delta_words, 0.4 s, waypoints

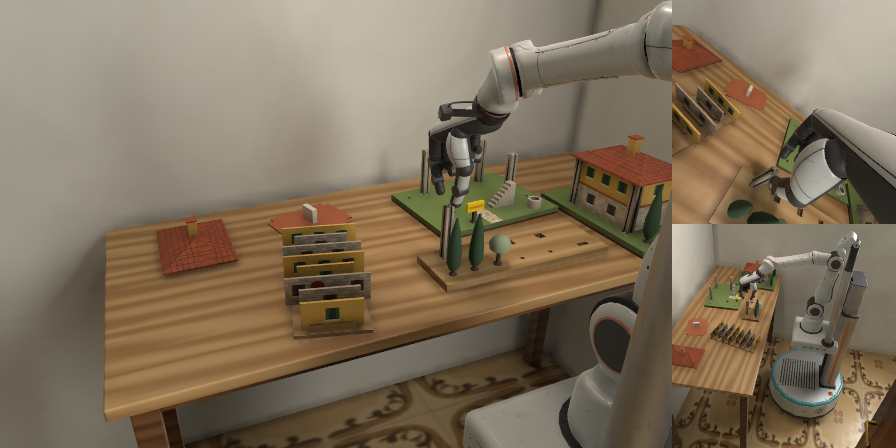R 211 454 1004, 0 100 0, -34 0 94, 20, tips 21 37 177, 22 96 178, 9 62 106, -14 57 94, -30 56 85. Base. Camera 621, -1 46 89, 100 3 0

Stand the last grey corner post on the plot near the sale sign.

R right 1 down 31 near 1 tipaway 0 close 1t500501500i499500500m499500500r500500500l500500500
